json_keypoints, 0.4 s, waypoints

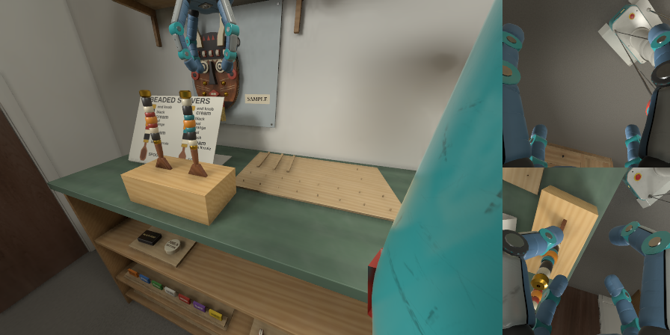R 407 -274 1136, 1 -1 -100, 1 100 -1, 58, tips 0 -36 123, 36 0 123, 0 36 123, -36 0 123. L 454 161 1274, 0 0 -100, 0 -100 0, 126, tips 0 73 123, 73 0 123, 0 -73 123, -73 0 123. Base. Head -49 26. Camera 137 -69 1102, 59 -68 -44, -75 -66 0
{"right": {"points": [406.5, -273.1, 1255.9, 406.7, -313.6, 1136.3, 407.4, -235.1, 1135.5], "thumb": [0.0, -36.0, 123.1], "index": [35.7, 0.0, 122.8], "middle": [0.0, 35.9, 122.9], "ring": [-36.3, 0.0, 122.9]}, "left": {"points": [454.3, 160.9, 1393.8, 454.1, 87.5, 1274.0, 454.7, 233.6, 1273.6], "thumb": [0.0, 72.7, 123.1], "index": [72.8, 0.0, 123.1], "middle": [0.0, -72.8, 123.1], "ring": [-72.8, 0.0, 123.1]}, "base": [0.0, 0.0, 0.000], "head": [-0.849, 0.451]}

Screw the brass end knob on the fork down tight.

{"right": {"points": [362.5, -273.2, 1257.3, 364.8, -314.1, 1137.7, 357.3, -234.5, 1137.0], "thumb": [0.0, -36.8, 123.0], "index": [36.0, 0.0, 122.7], "middle": [0.0, 36.2, 122.8], "ring": [-37.1, 0.0, 122.9]}, "left": {"points": [454.3, 160.8, 1393.8, 454.2, 87.4, 1274.0, 454.8, 233.5, 1273.6]}, "base": [0.1, -0.1, 0.000]}
